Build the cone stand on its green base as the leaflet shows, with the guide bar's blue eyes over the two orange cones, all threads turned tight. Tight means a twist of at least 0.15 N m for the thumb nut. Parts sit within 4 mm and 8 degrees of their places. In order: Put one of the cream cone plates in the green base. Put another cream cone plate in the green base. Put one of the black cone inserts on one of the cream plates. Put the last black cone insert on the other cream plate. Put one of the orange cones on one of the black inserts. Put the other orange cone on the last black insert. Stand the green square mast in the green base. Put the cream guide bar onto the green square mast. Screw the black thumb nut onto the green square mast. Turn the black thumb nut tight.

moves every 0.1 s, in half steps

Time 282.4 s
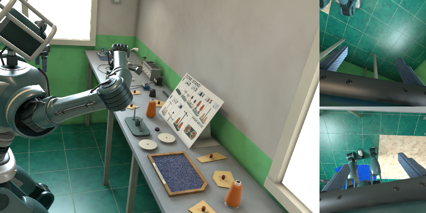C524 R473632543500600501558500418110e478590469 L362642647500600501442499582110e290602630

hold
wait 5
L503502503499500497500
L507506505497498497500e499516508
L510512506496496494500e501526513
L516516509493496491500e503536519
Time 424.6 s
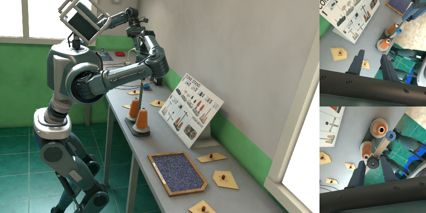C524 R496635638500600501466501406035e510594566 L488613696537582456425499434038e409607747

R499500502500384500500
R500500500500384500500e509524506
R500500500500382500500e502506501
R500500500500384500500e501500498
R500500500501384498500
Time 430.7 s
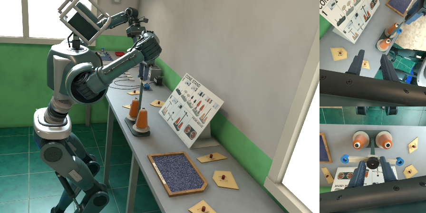C524 R496635638500600501443499582034e500577564 L488613697537582456425499434038e409607747

R499500502500384500500
R500500500500384500500
R500500500502386501500e519528501
R500500500502384501500
R498500499500386500500
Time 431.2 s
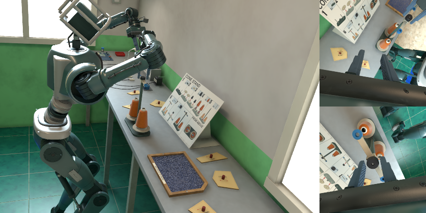C524 R496635638500600501402500483034e505585564 L488613697537582456425499434038e409607747

R500500500501386498500
R500500500501384498500e515528506
R500500500500384500500
R499500502500384500500
R499500502500386500500e512524509
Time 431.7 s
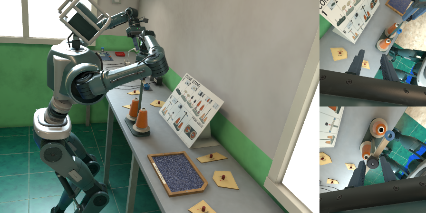C524 R496635638500600501464501407034e510593566 L488613697537582456425499434038e409607747

R500500500500384500500
R498500499500384500500
R500500500500386500500
R500500500501384498500e501504503
R500500500501384498500e498496499
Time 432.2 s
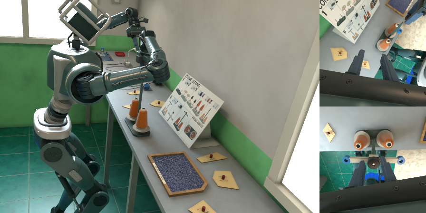C524 R496635638500600501553501415034e512599567 L488613697537582456425499434038e409607747

R498500499500392500500
R500502500500430500500
R502500501500472500500
R500500500
hold
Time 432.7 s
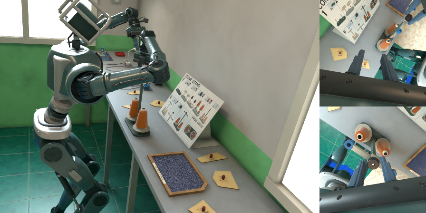C524 R496635638500600501593500462034e513600568 L488613697537582456425499434038e409607747

R500500500500500500466
hold
hold
hold
hold
hold
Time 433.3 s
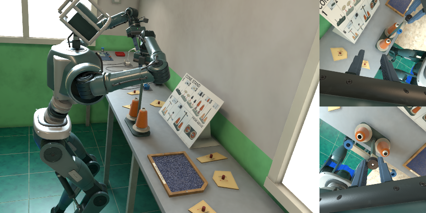C524 R496635638500600501593500462024e513600568 L488613697537582456425499434038e409607747

R500500500500546500500
R500500500500592500500e491476494
R500500500500614500500
R500500500499616502500
R500500500499616502500e486468492
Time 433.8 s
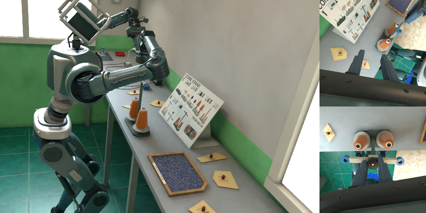C524 R496635638501600501544501410024e511596566 L488613696537582456425499434038e409607747

R500500500499616502500
R500500500500616500500
R500500500500616500500
R500500500499614502500e483468495
R500500500499616502500
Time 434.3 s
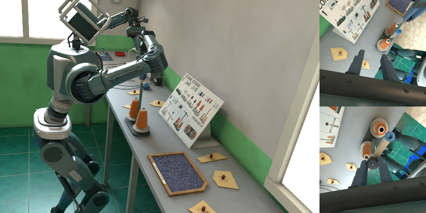C524 R496635639500600501454501411024e507588564 L488613697537582456425499434038e409607747

R500500500497616501500
R499500497497616501500
R499500497499616502500e477466497
R501500498500616500500
R500500500499616502500
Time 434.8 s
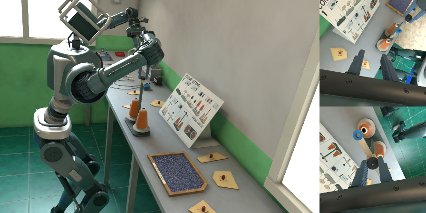C524 R496635638501600501400501504024e502579563 L488613696537582456425499434038e409607747

R500500500499616502500e473466502
R500500500499616502500
R500500500500616500500
R500500500500616500500
R500500500500616500500e463464507
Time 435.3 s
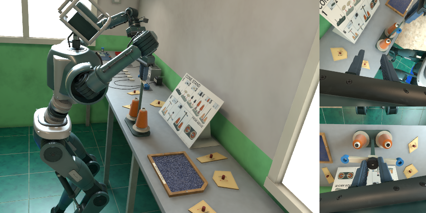C524 R496635638500600501453499588024e495571564 L488613697537582456425499434038e409607747

R500500500500616500500
R502500501500614500500
R502500501500614500500
R503500499500616500500e473480509
R500500500500616500500e488492504
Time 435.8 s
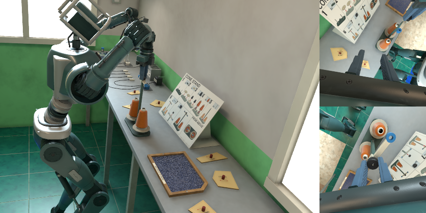C524 R496635638500600501551499586024e485563566 L488613697537582456425499434038e409607747

R500498500500608500500
R500498500500570500500
R500498500500528500500
hold
hold
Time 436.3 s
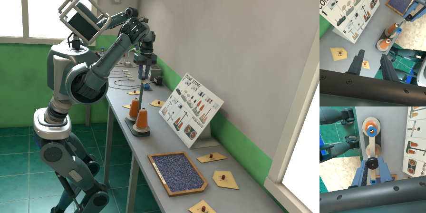C524 R496635638500600501587499549024e483561567 L488613697537582456425499434038e409607747

R500500500500500500510
hold
hold
hold
R500500500500494500500
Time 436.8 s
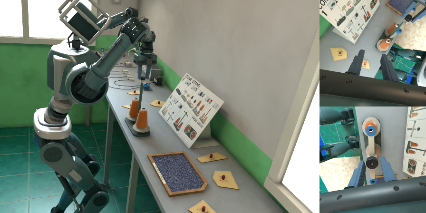C524 R496635638500600501587499549034e483561567 L488613697537582456425499434038e409607747

R500500500500460500500
R500500500500426500500
R500500500500408500500
R500500500500404500500
R500500500500402500500
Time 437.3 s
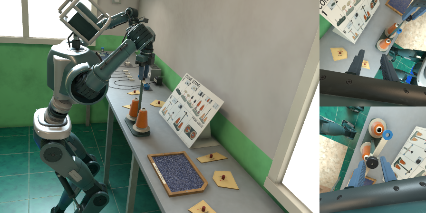C524 R496635638500600501544499590034e490567565 L488613697537582456425499434038e409607747

R500500500500402500500
R500500500500402500500
R500500500500410500500
R500500500500442500500
hold
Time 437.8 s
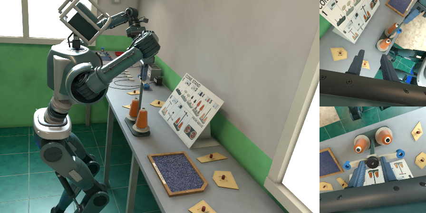C524 R497635638500600500468500595034e497574564 L488613697537582456425499434038e409607747

hold
hold
R500502500500500500466
hold
hold
hold
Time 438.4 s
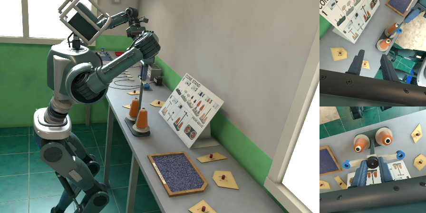C524 R497635638500600500467500594025e498574564 L488613697537582456425499434038e409607747

hold
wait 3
R500500500500536500500
R500500500500572500500e475474503
R500500500500588500500
R500500500500588500500
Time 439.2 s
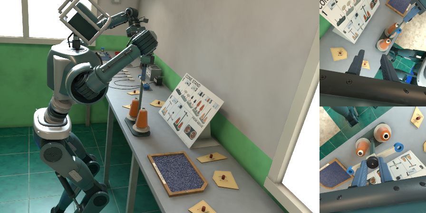C524 R496635638500600501506499600025e494571564 L488613697537582456425499434038e409607747

R500500500500590500500
R500500500500586500500
R500500500500556500500
hold
R502500501500506500500
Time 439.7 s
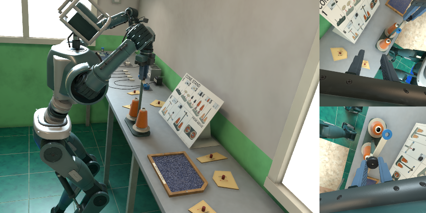C524 R496635638500600501557499582025e489566565 L488613697537582456425499434038e409607747

hold
R500500500500500500500
R500500500500490500500
R500500500500478500500
R500500500500482500500
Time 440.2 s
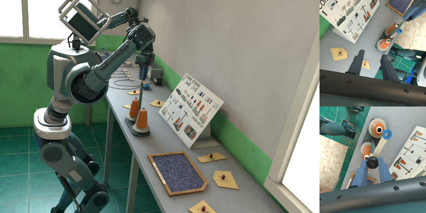C524 R496635638500600501552499586024e490567565 L488613697537582456425499434038e409607747

hold
hold
R500500500500498500516
hold
R500500500500500500500
